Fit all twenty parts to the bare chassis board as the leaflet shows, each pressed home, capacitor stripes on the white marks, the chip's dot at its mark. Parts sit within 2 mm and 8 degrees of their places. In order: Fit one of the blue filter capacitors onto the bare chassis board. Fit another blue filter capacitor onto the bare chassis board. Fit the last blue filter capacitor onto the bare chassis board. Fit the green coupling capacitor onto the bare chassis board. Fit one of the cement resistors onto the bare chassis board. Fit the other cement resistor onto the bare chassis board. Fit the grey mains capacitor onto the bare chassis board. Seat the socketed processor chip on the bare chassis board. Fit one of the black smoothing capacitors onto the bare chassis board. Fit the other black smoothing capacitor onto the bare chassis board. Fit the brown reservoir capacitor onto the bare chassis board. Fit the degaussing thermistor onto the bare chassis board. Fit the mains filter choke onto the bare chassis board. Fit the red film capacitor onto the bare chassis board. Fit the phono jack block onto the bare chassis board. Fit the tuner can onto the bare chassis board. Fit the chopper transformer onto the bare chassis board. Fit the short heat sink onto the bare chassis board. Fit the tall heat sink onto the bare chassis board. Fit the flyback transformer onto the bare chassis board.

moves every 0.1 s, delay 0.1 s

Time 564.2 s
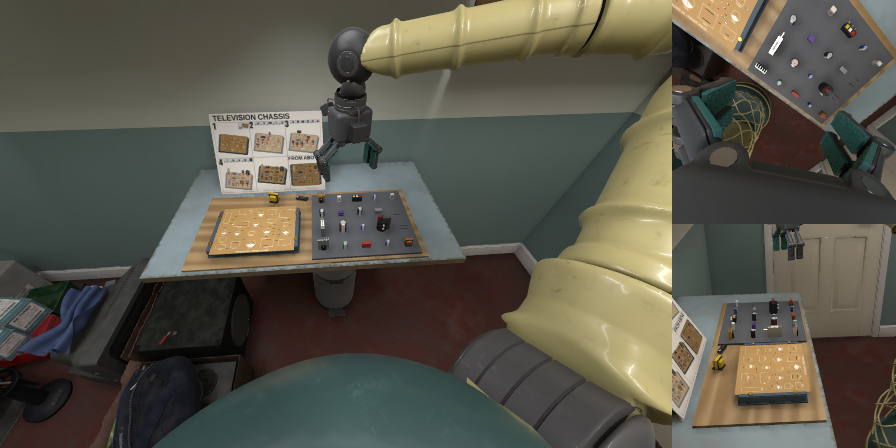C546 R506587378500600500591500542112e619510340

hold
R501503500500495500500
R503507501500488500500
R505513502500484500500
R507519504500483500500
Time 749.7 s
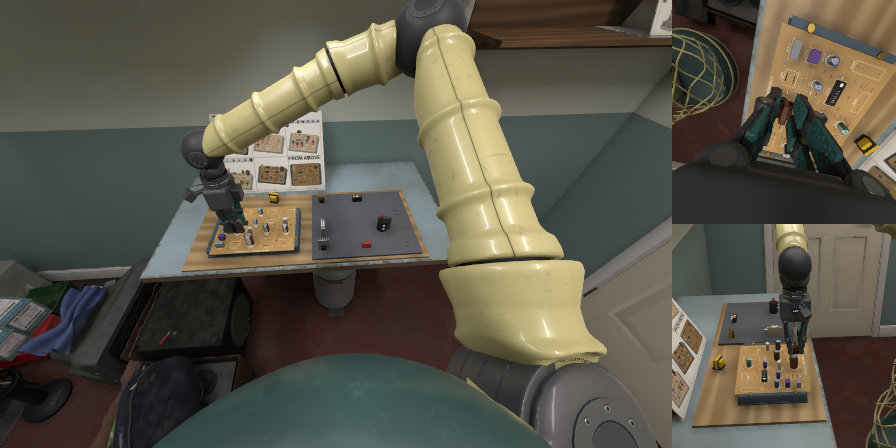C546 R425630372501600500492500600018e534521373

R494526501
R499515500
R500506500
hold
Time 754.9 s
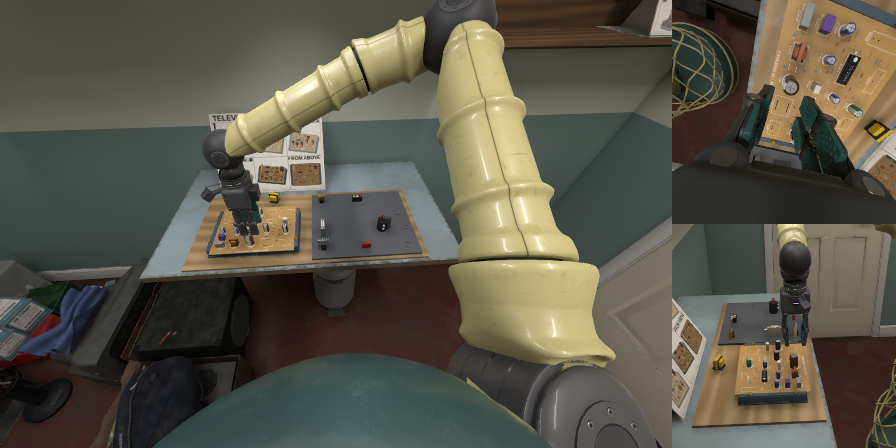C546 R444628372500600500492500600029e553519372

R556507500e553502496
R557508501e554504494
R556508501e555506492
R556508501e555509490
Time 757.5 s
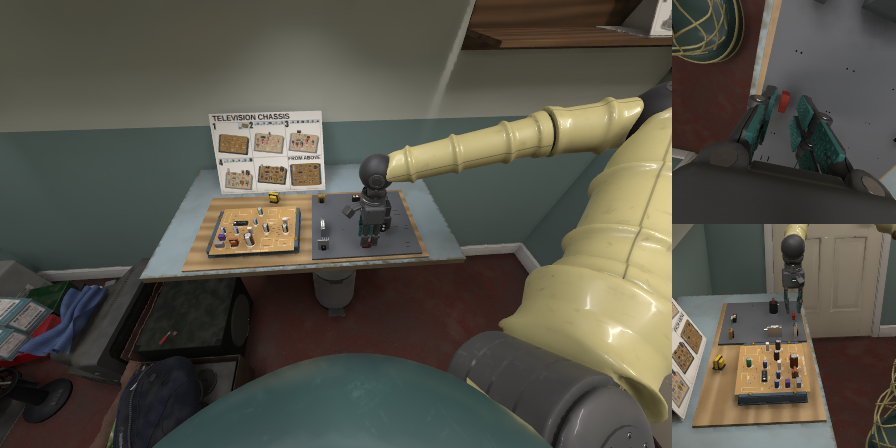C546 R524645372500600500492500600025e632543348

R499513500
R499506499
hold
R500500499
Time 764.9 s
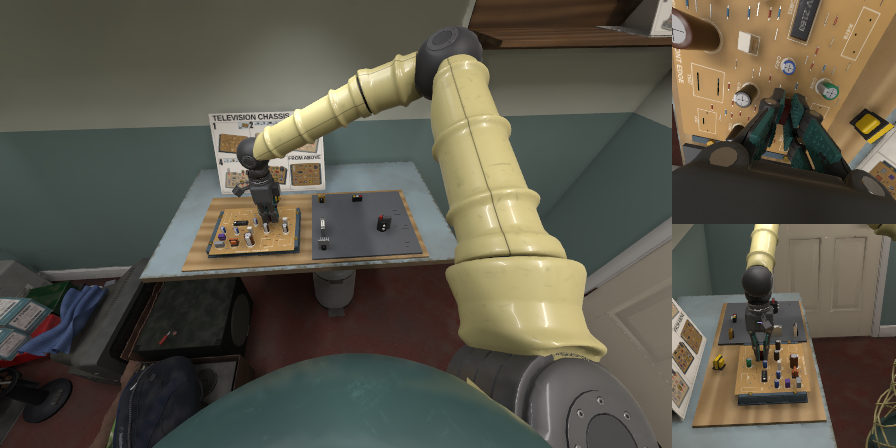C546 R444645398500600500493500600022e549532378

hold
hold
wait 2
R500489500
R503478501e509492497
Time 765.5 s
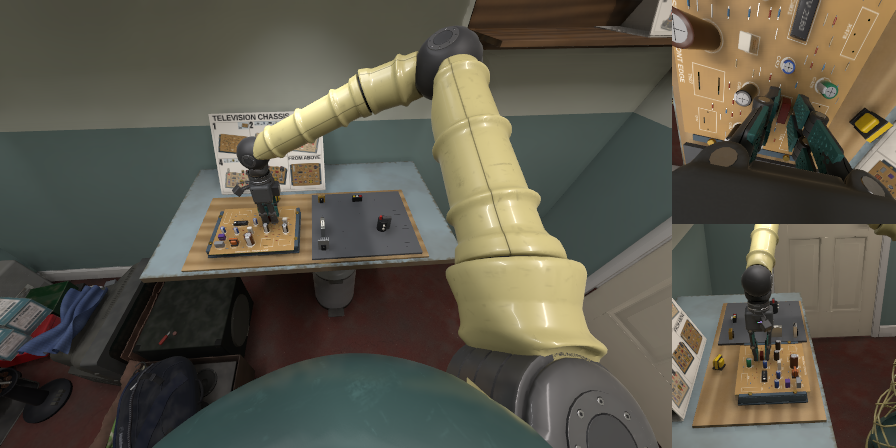C546 R444645398500600500493500600021e549532378

R515471506
R530472512
R540482517e540496494
R544492520500500500519e543503495
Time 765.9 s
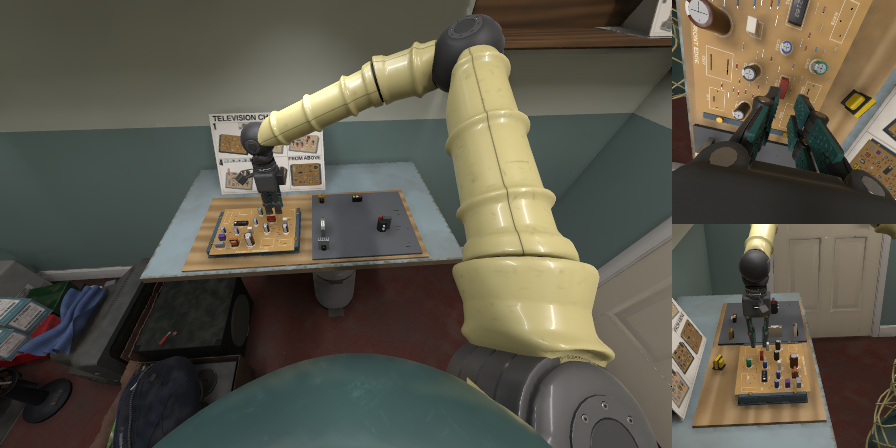C546 R451635401500600500493500600021e558527376

R546500521e541506495
R546502521e539506494
R546503520e538507493
R546503520e537509493
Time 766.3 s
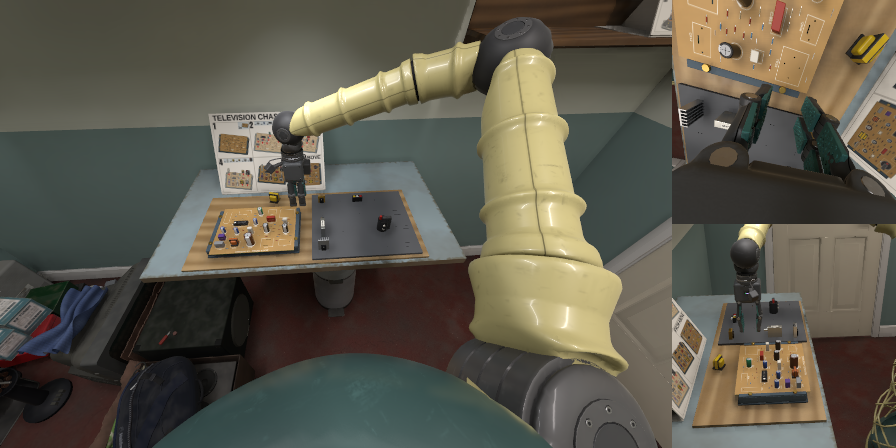C546 R471633409499600500493500600040e576529373

R546503520
R546503520
R546502520e534509490
R546502520e533511490
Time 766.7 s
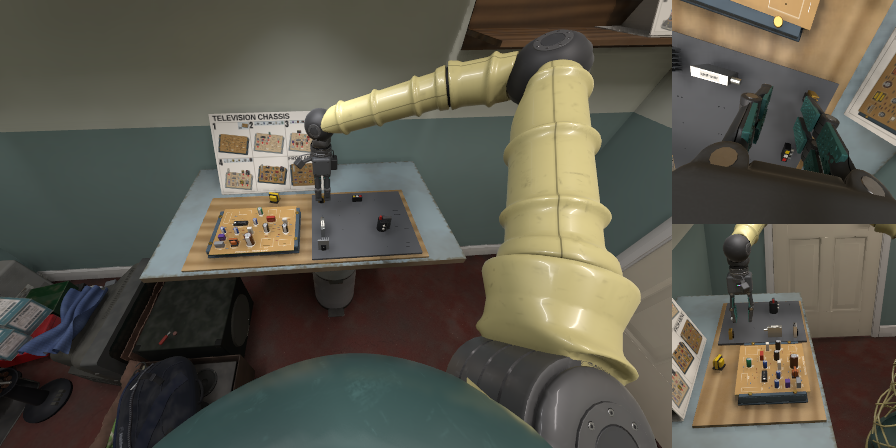C546 R491634418500600500493500600040e592532369

R546503520e531511489
R544505520500499500500e528510489
R538510518e523512492
R530514514e517512495
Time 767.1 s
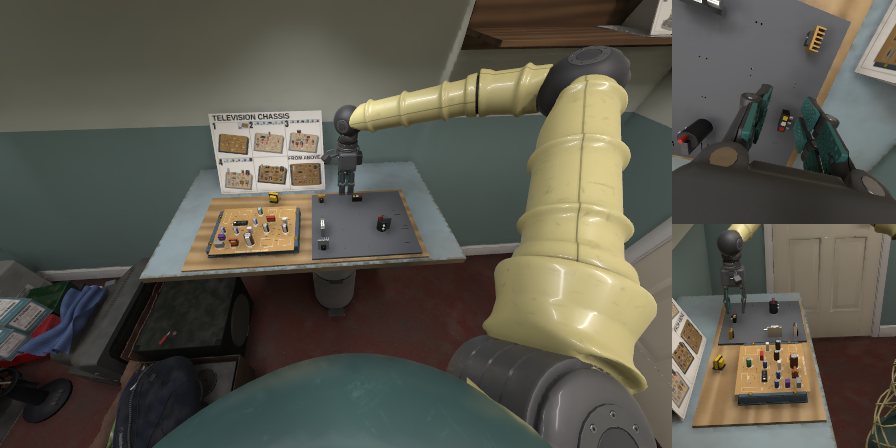C546 R513636427499600500492500600040e608539364

R518515508
R507513503
R500508500
R499502499
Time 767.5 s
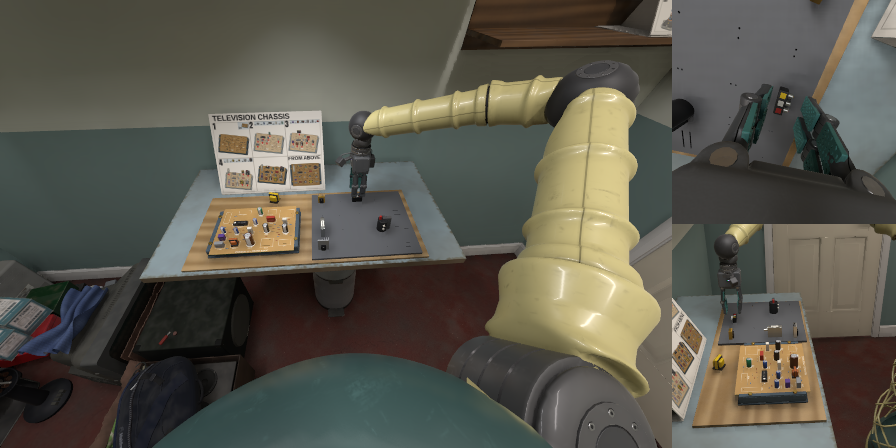C546 R520642430499600500492500600040e611542363

hold
hold
hold
hold
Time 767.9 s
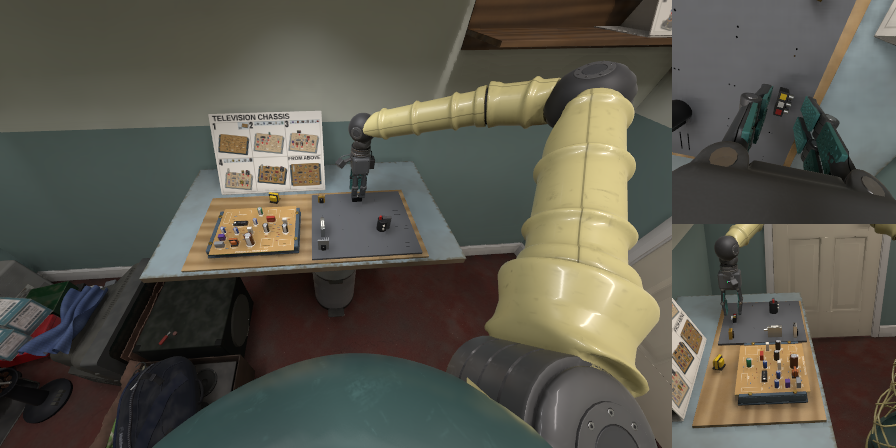C546 R520643430500600500492500600040e611542364

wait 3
R500509499500500500496
R500518499
R500519500
R500513500
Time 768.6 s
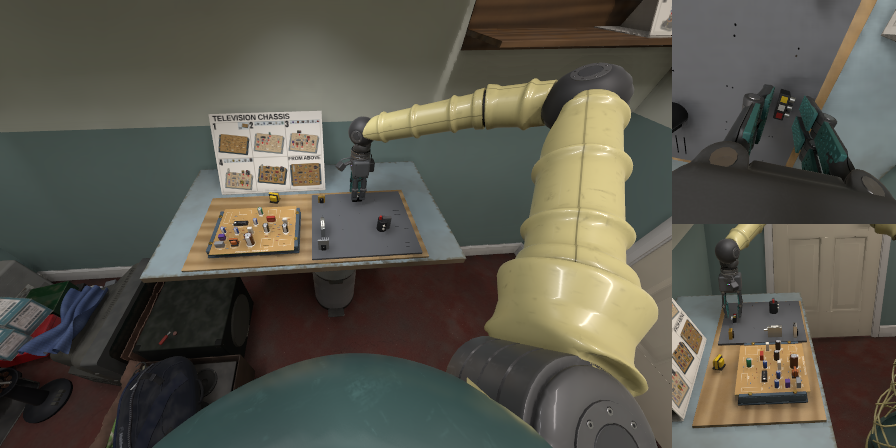C546 R520647430500600500492500600036e610543365

R500506499
hold
hold
R499500500500500500464
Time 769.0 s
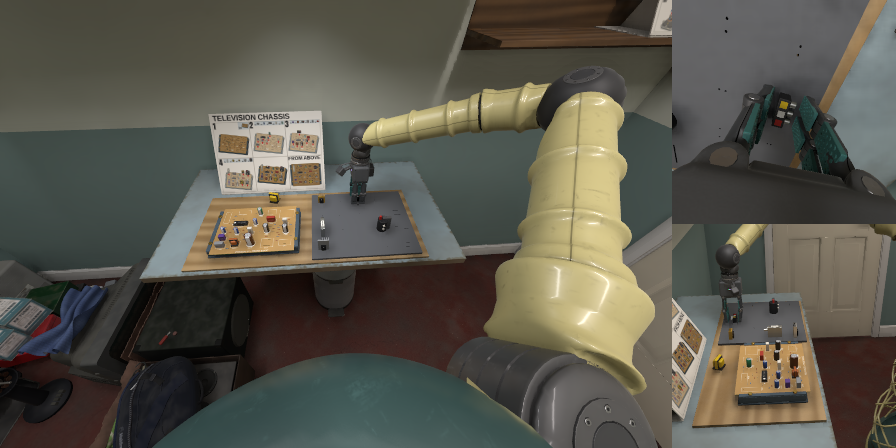C546 R520650430500600500492500600036e609544365

hold
hold
hold
hold
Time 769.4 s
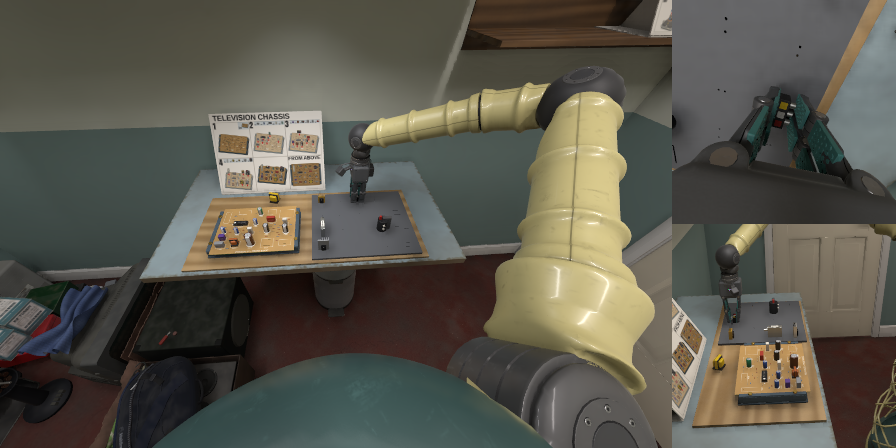C546 R520651430500600500492500600021e609544365

R500498500
R500496500
R500494499e502501499
R499492499e502501499
hold
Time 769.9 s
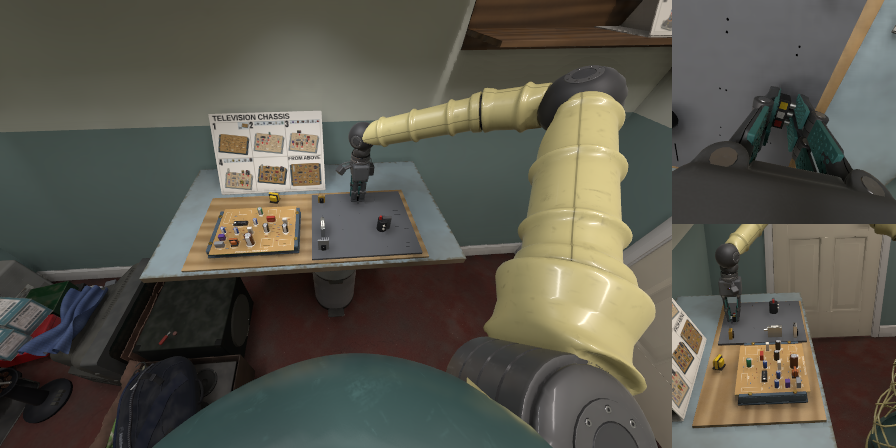C546 R520649430500600500492500600021e610544365

hold
hold
R496488499
R489477497
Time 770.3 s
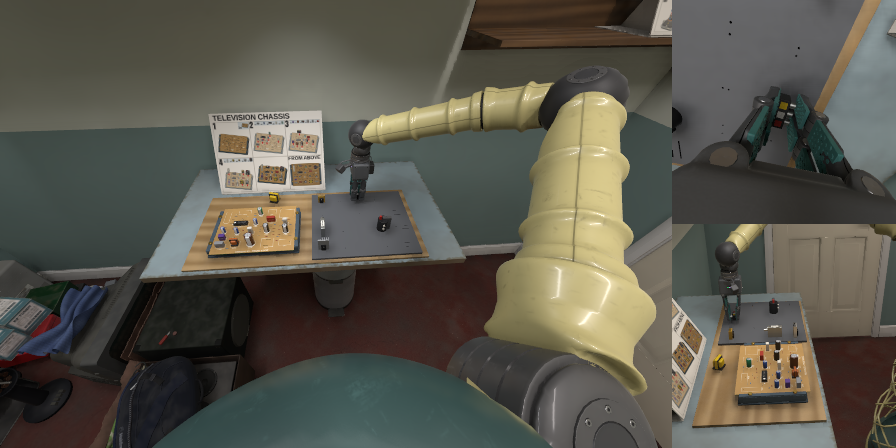C546 R520648430500600500492500600021e610544365

R473474493
R458479490e473486510
R449486489e466488513
R447493489e460491515
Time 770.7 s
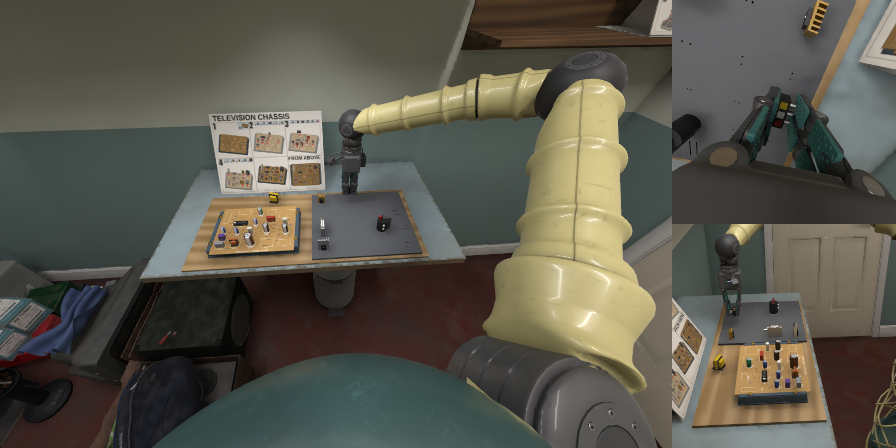C546 R507638428500600500492500600021e600537368

R447496488e459492514
R446496488e459493513
R446496488e458493511
R446495488e457494510
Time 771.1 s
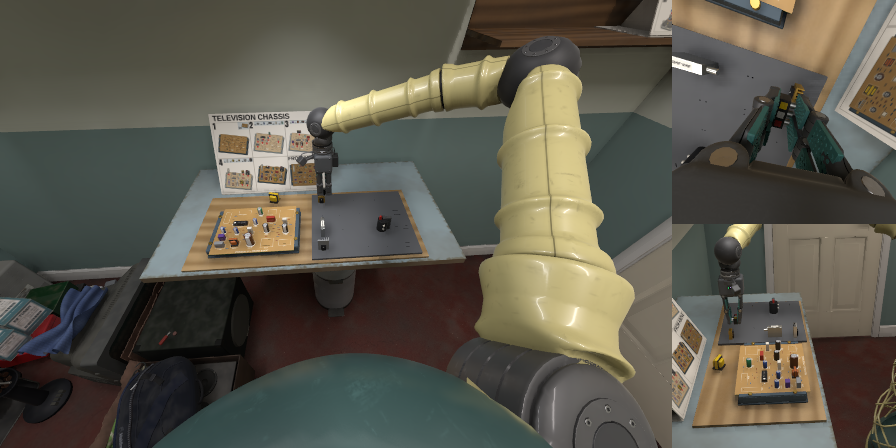C546 R486636424500600500492500600021e586534372

R446496488e456496509
R446496487e455497508
R446496488e455497506
R447496488e454497504
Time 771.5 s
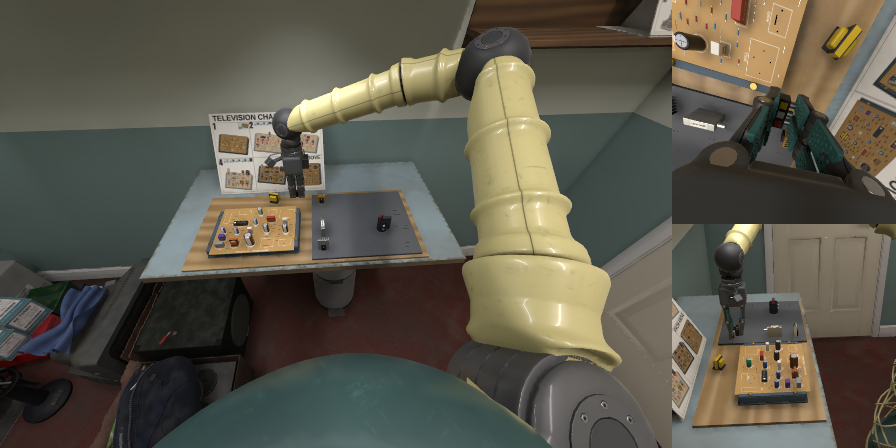C546 R463635419500600500492500600021e566532377

R447496488e454500503
R447497488e454502502
R447498488500500500500e453503501
R448502488e453504499
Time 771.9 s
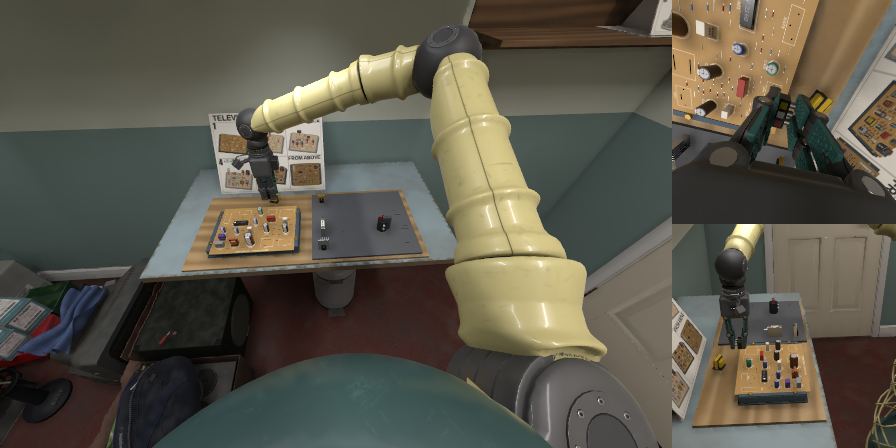C546 R440633414500600500492500600021e546531378

R455511490e458510500
R465519492e467515501
R481521496
R494517499
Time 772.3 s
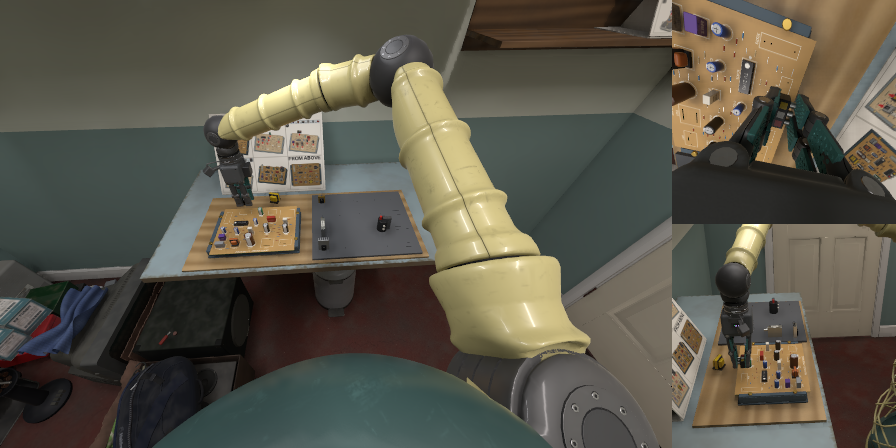C546 R420637410501600499492501600021e528536378

R500509500
hold
R500500500
hold
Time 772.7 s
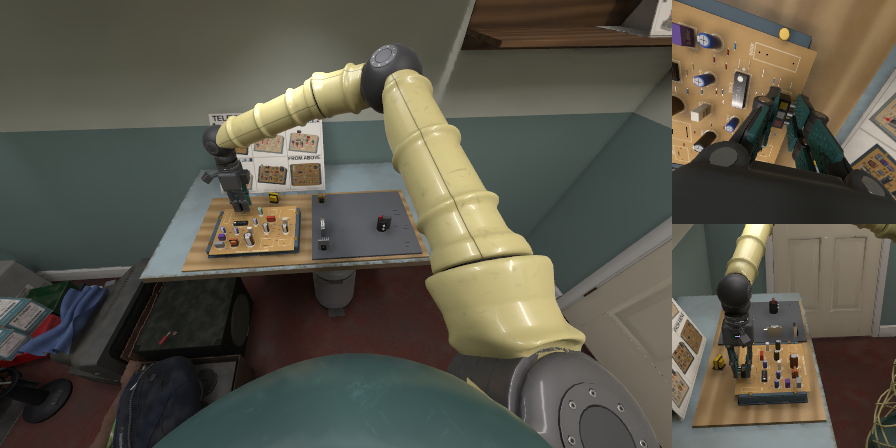C546 R419642410500600500492500600021e525538379

hold
hold
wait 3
R501502500
R502504500500501500500
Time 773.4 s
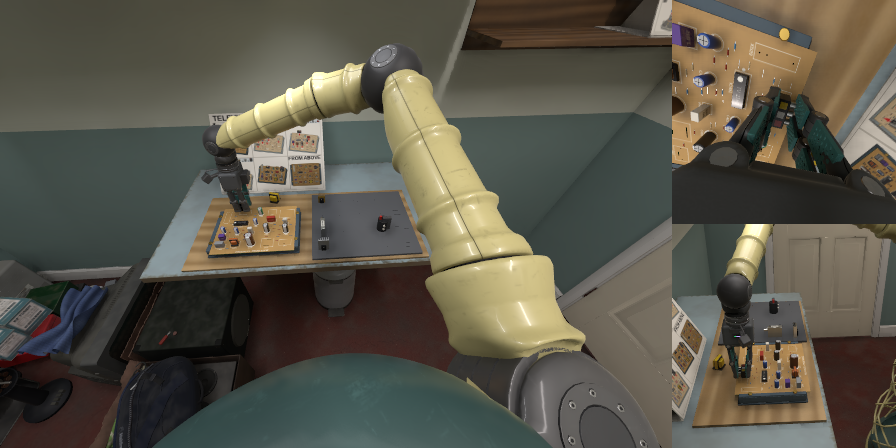C546 R419642410500600500492500600021e525538379

R502505500
R501505500
R500506500
R499505500
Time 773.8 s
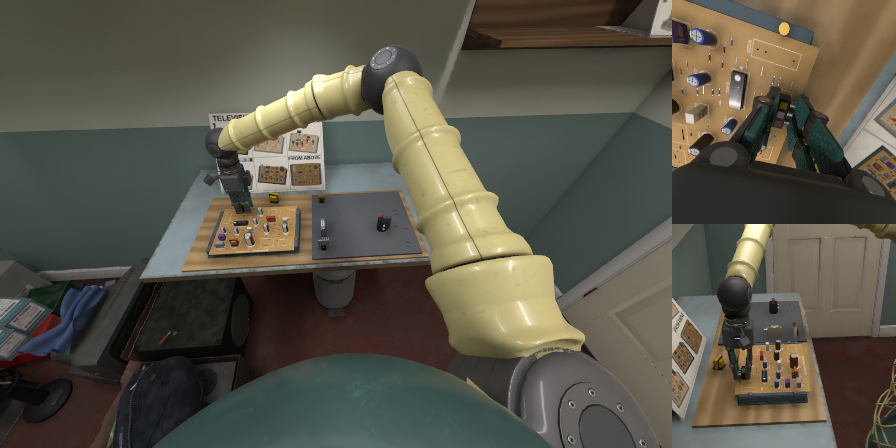C546 R419644410500600500493500600021e526539379

hold
R499506500
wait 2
R500503500
R499501500
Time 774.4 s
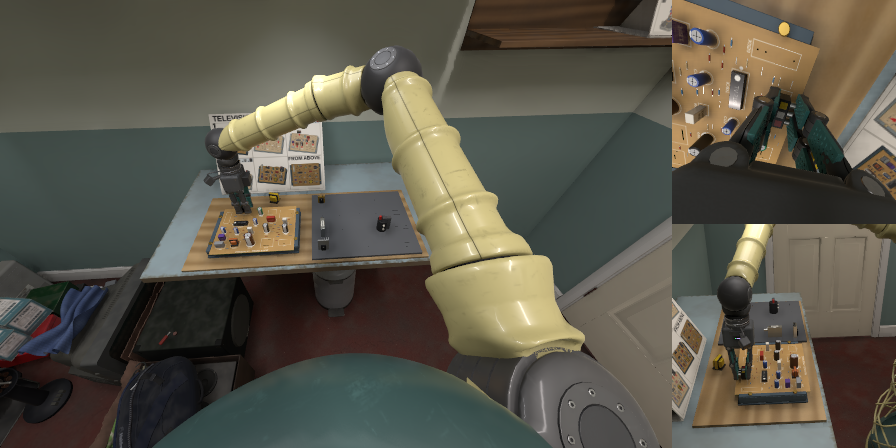C546 R419644410500600500493500600021e525539379

hold
R498501499
hold
R500499498
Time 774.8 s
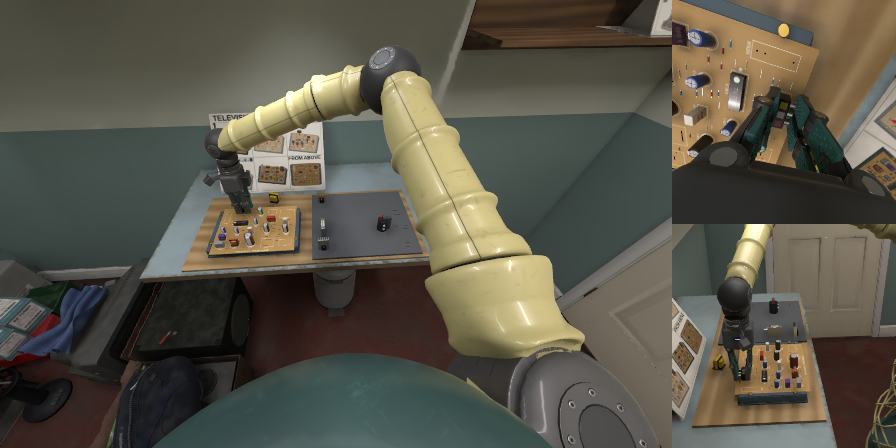C546 R419645410500600500493500600021e525539379

R501499499
R502499499
R502500500
hold
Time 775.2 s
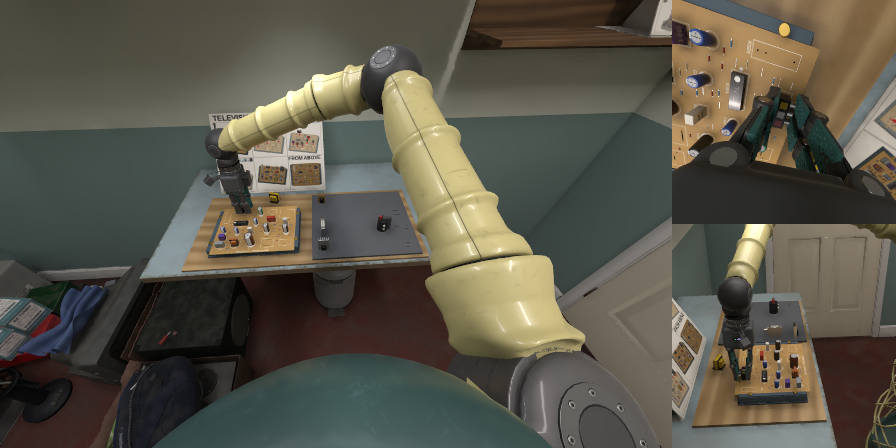C546 R419645410500600500493500600021e526538379

R501500501
R500500501
hold
R499500500
hold
R499500499
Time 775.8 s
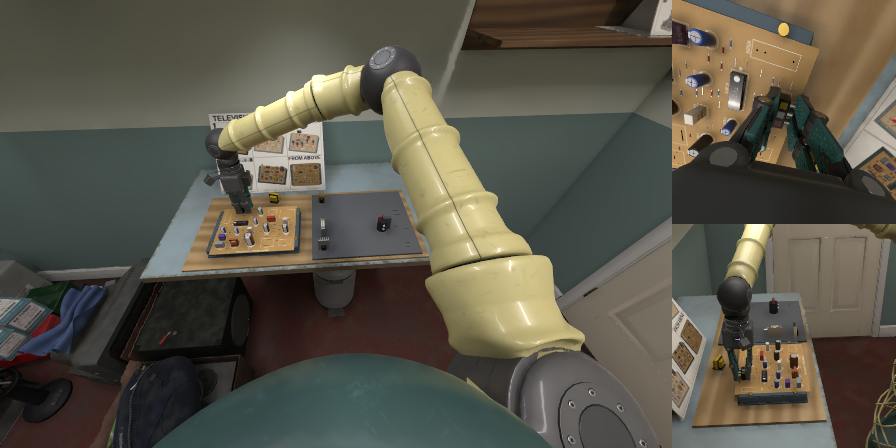C546 R419645410500600500493500600021e525539379

R500501499
R501503500
Re502505502
hold
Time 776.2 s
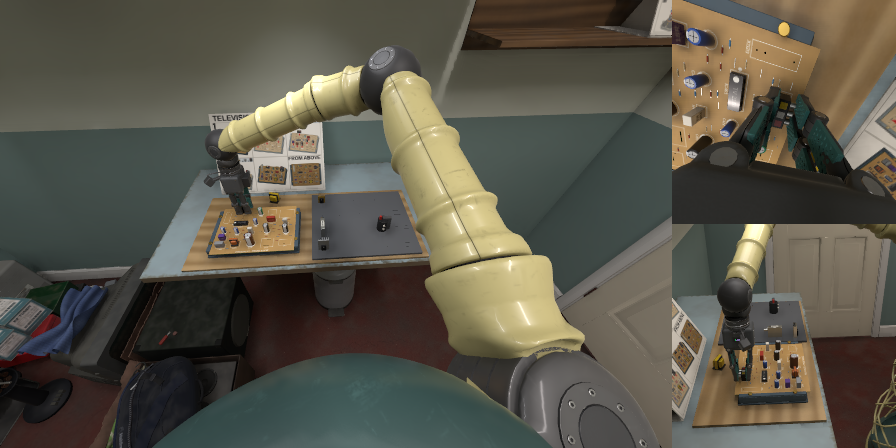C546 R419645410500600500493500600021e525539379

hold
R500505500
R500508500
R500511500
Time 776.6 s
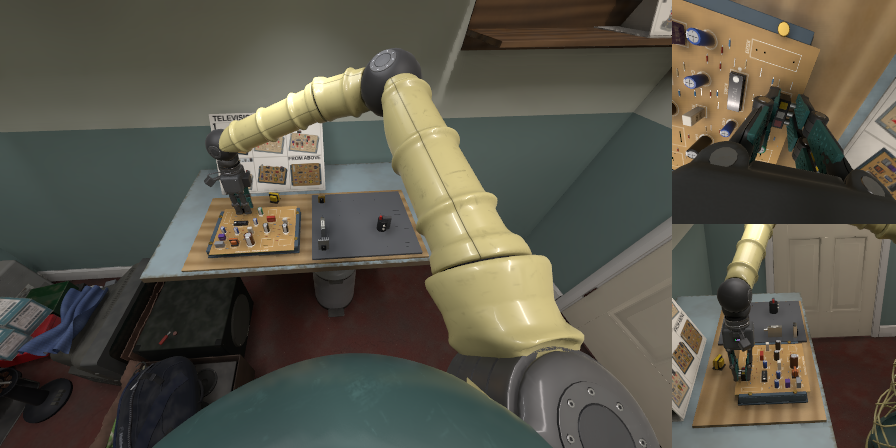C546 R419645410500600500493500600021e525540380

R500513500
hold
hold
R500508500
R501503500
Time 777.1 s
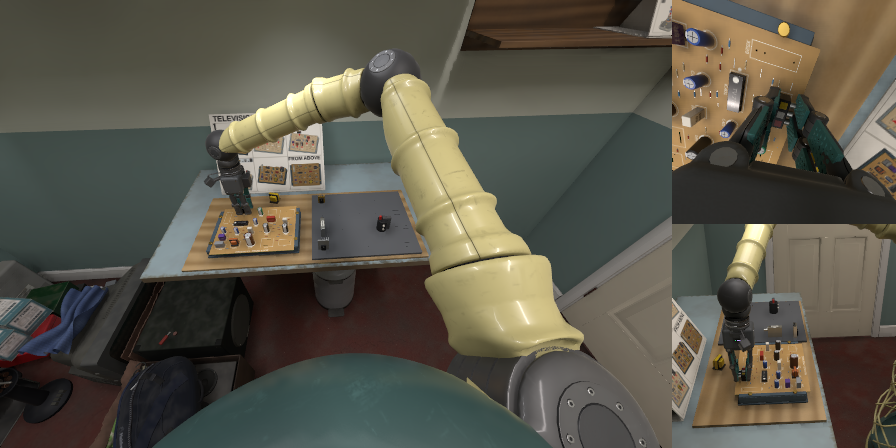C546 R419646410500600500493500600021e525540380

R501500500
R501497500
hold
hold
hold
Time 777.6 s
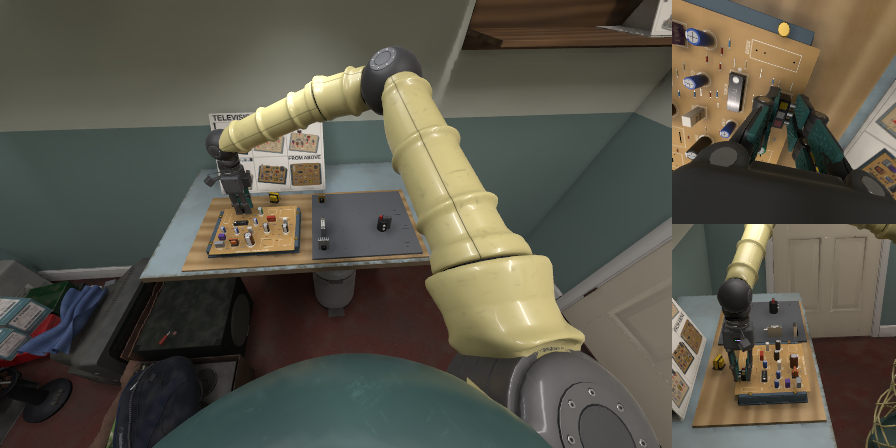C546 R419645410500600500493500600021e526539379

R500498500
hold
hold
R501498500500500500511
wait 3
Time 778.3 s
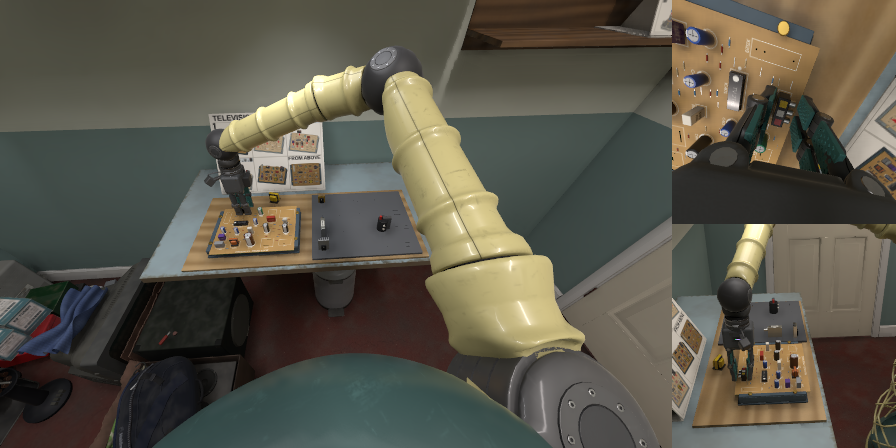C546 R419645410500600500493500600032e526539379

hold
hold
hold
R499490499
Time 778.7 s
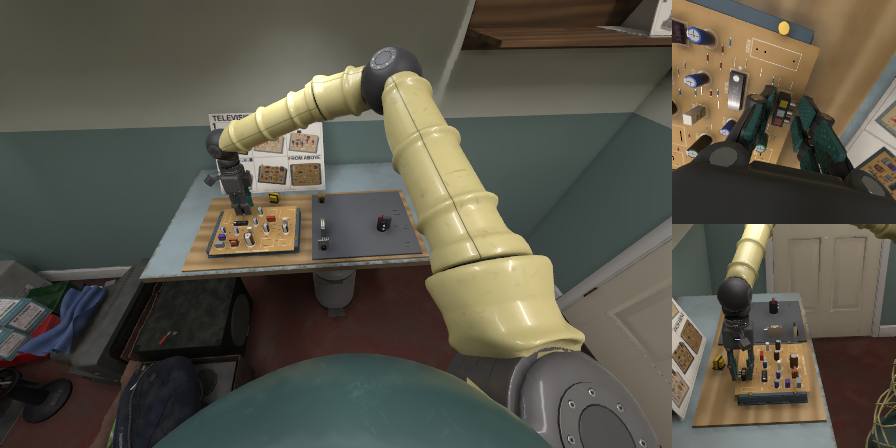C546 R419645410500600500493500600032e526539379

R500480499e504491498
R505480498500504500500e509490498
R511487497500509500500e511490498
R513491496500510500500e512489498
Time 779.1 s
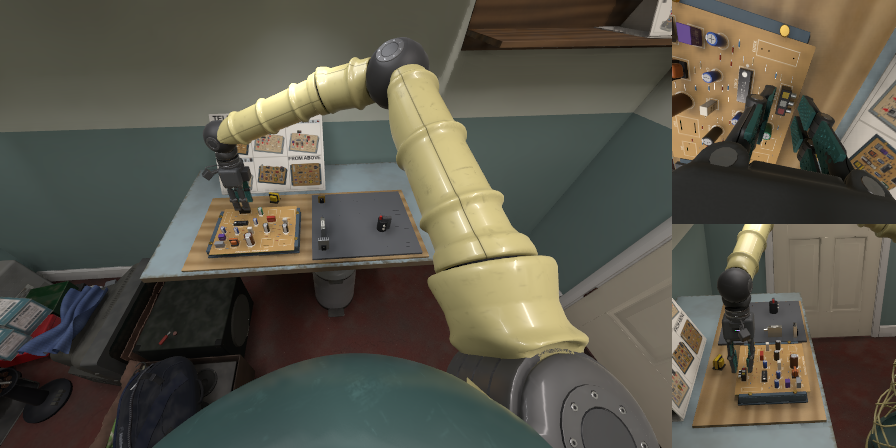C546 R421638409500600500497500600032e528536379

R514491496500511500500e513488498
R520492494500514499500e518487497
R527494492500517499500
R530495491500518500500
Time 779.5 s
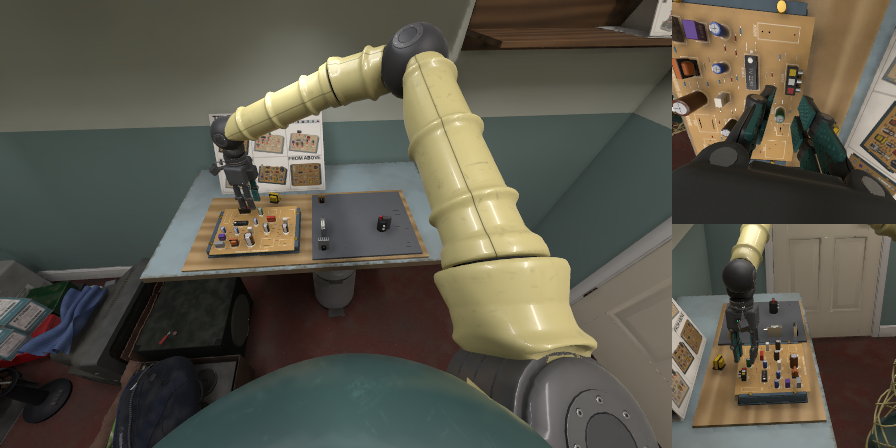C546 R430635407500600501520499598032e537528377

R531497491499518500500
R530500491499518500500
R530500491500518499500e525489495
R531500491500518499500
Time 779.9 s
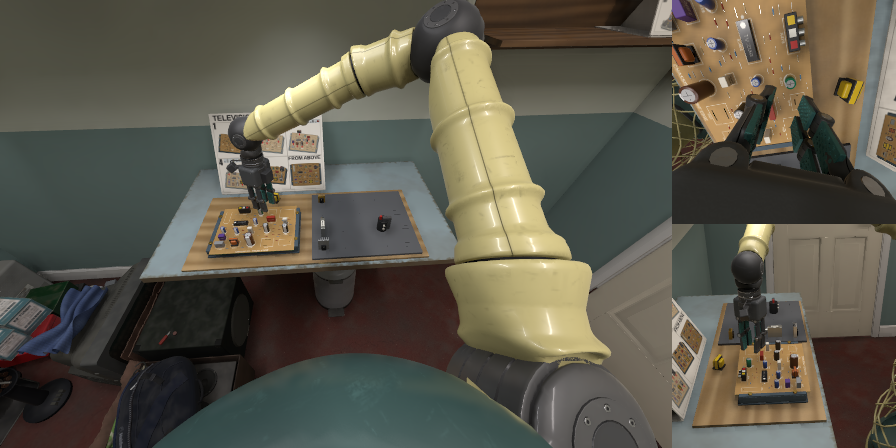C546 R444634403500600501546500589032e548522374

R531500491499518500500
R530500491499518500500
R530500491500518499500
R530500491500518499500e523490493
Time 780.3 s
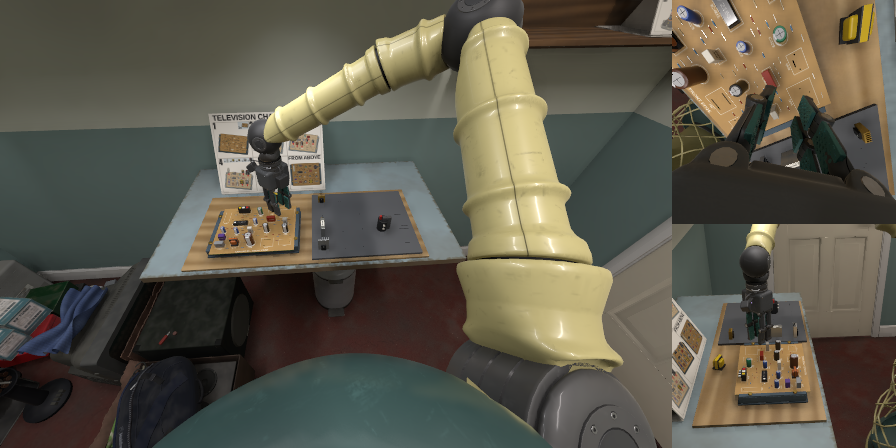C546 R455634399499600500566500575032e556518372

R530500490499518499500
R531500491499518500500
R530500491500518500500
R530499491500518499500e523491490
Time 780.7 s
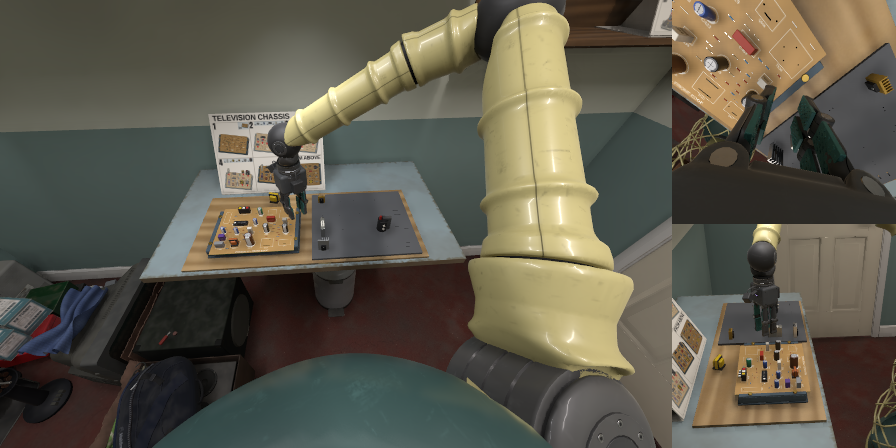C546 R468635395499600500584501555032e566514368

R530499491500518499500
R530500492499518499500
R527500492499518500500
R523502493500518500500e516494491
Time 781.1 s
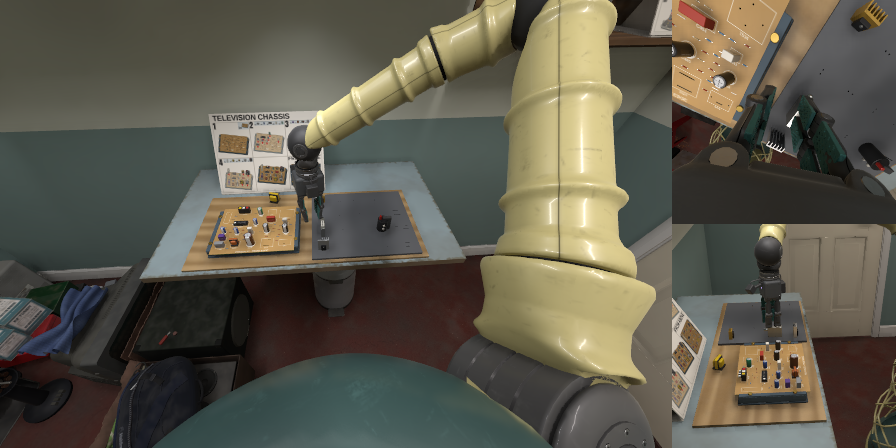C546 R481634391500600500595500530032e576510363

R519505493500517499500e511496494
R512508496500512499500
R505510498500507500500
R502507500
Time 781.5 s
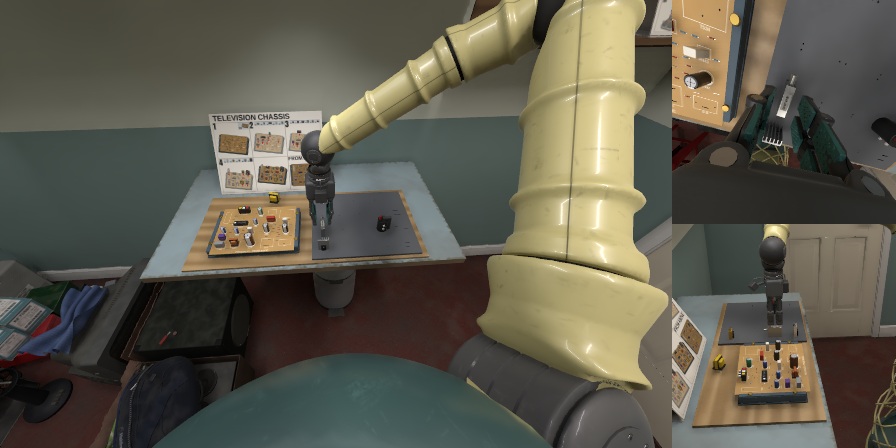C546 R488638389499600500600501508032e581508361

hold
hold
hold
hold
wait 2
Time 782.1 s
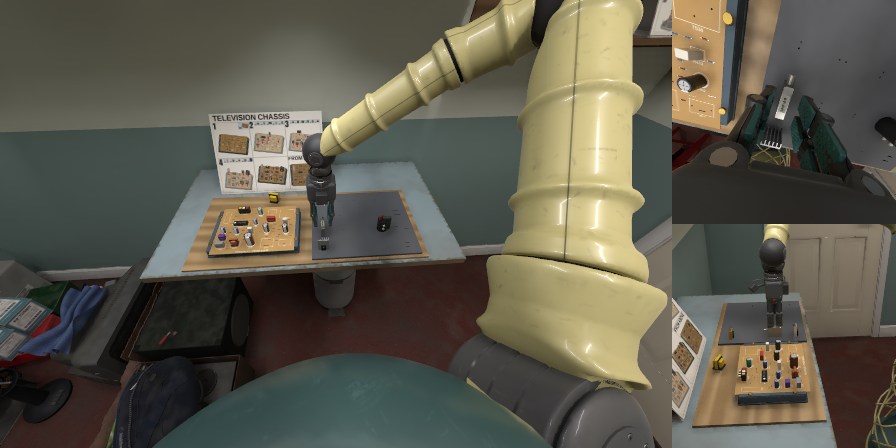C546 R489638389500600500600500508032e581508361

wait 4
R499508500500500500496
R498516501
R498521501
R499520501e492509508
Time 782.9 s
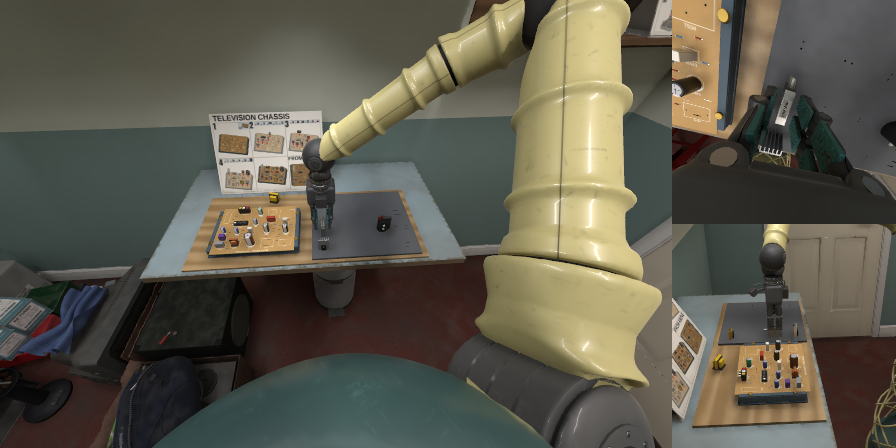C546 R488644389500600500600500508028e578510363

R500516500e495509507
R500510499e496506504
R500505499
hold
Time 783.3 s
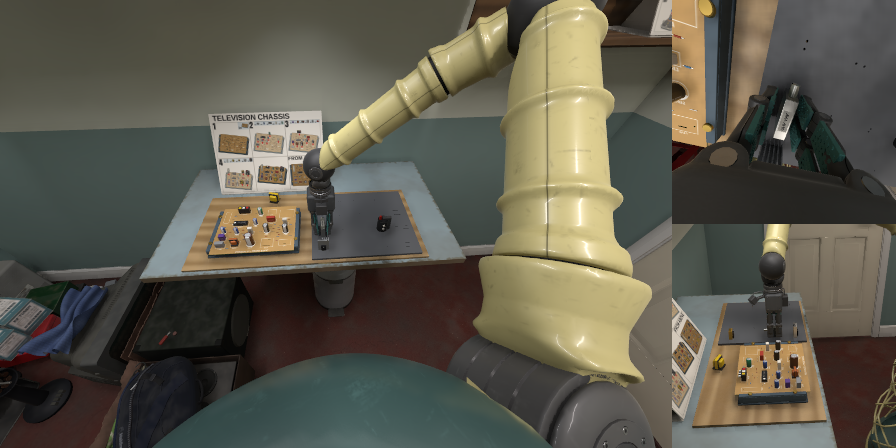C546 R488649389500600500600500508028e576512365

hold
R500500500500500500472
hold
hold
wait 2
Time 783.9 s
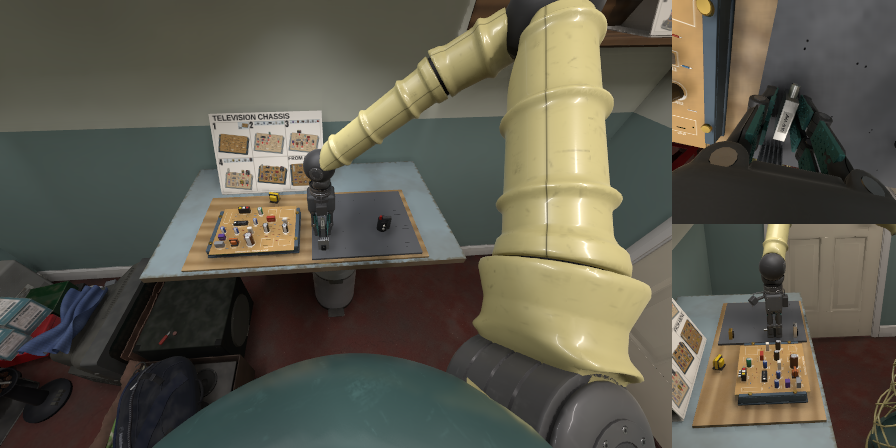C546 R488649390500600500600500508028e576512365

hold
hold
hold
hold
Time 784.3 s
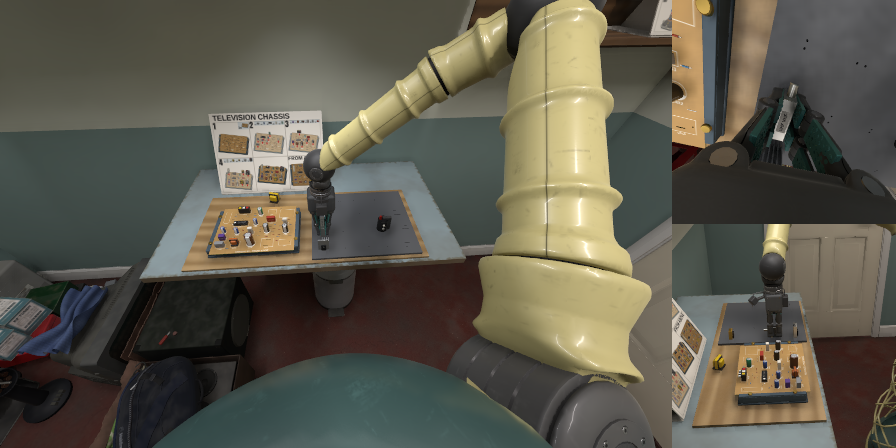C546 R488649390500600500600500508013e576512365

R499498500
R499496500
R499494499
R499492499500500500500
hold
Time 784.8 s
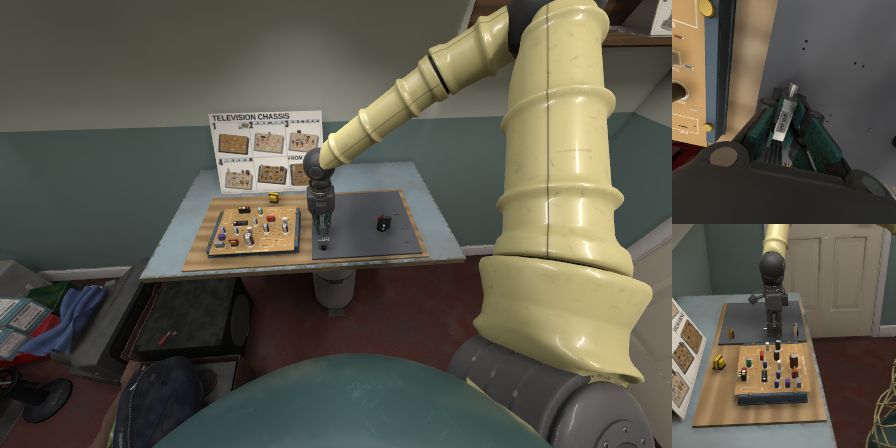C546 R488648389500600500600500508013e576512364

R500498500
hold
R500499500
hold
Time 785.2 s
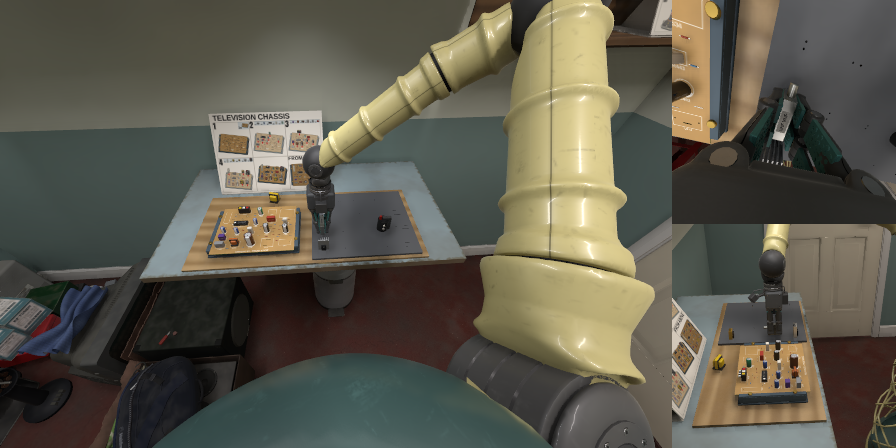C546 R488647389500600500600500508013e577511364

hold
R498489500
R494477500e504492494
R481470502e495490495
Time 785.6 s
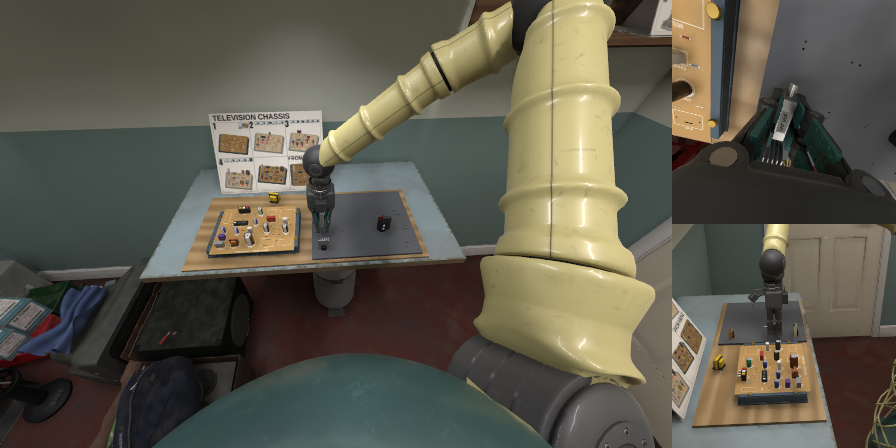C546 R488645389500600500600500508013e577510363

R467471504e480491499
R455480506e466494504
R450489507e458499508
R448496507e455504510
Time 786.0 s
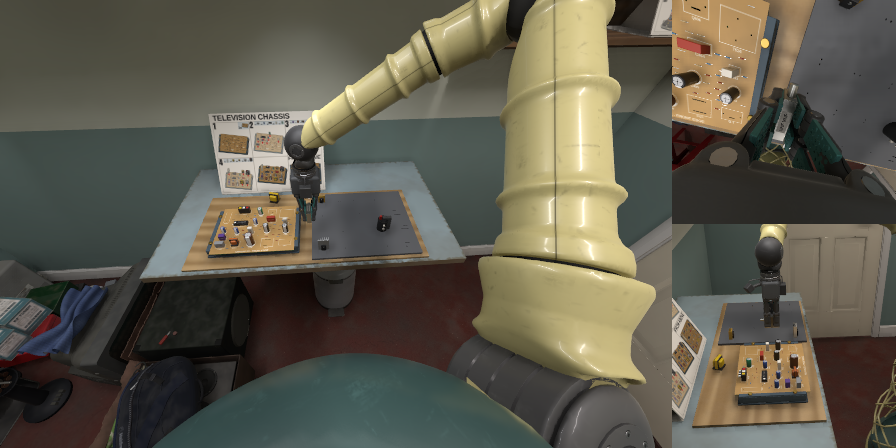C546 R473633392500600500600500508013e565507364

R448497507e455506509
R448498507e456507507
R448498507e456508506
R448498507e456510505
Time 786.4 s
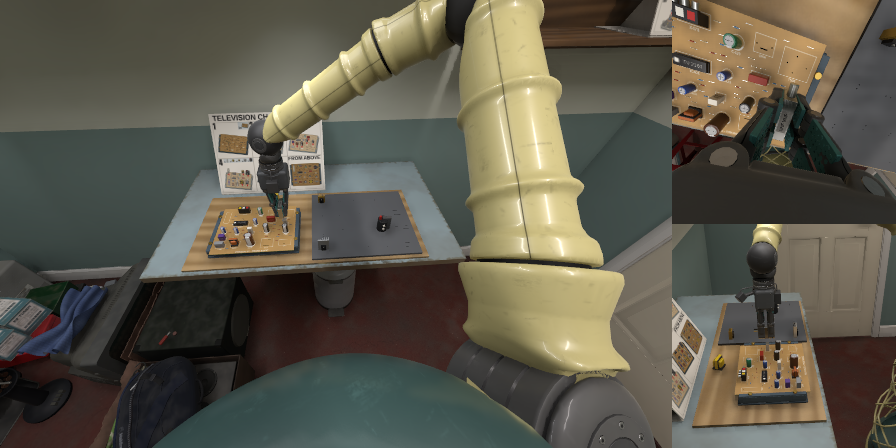C546 R453632395500600500600500508013e550509367

R448498507e456511504
R448498507e456512502
R448498507e456513501
R449501507e456516500
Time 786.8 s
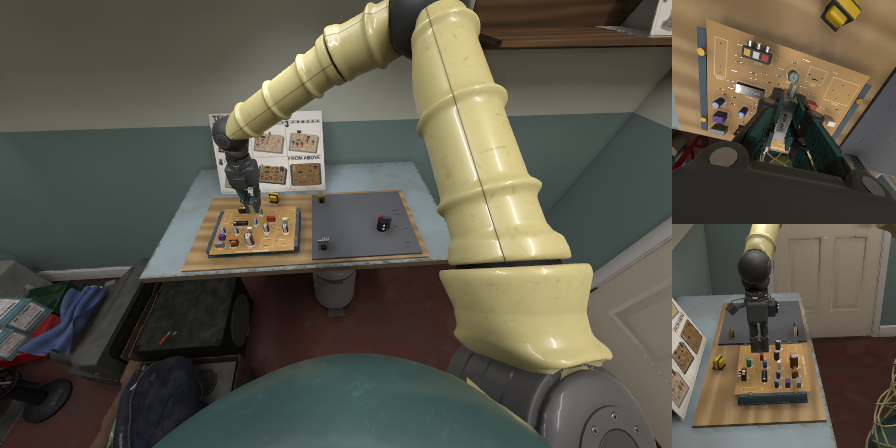C546 R431631398500600500600500508013e530513369

R451505507e457519500
R458514506
R469521505
R483521503
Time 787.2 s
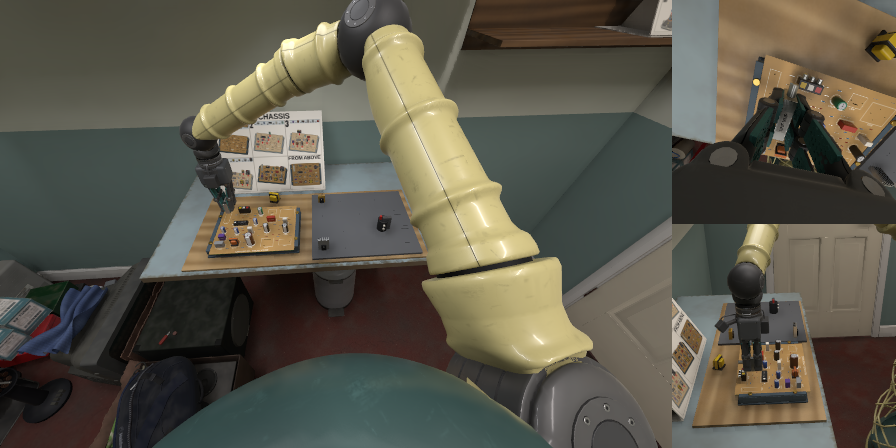C546 R410634401501600500600500508013e512521369

R495516502
R501509501
R501502500
hold
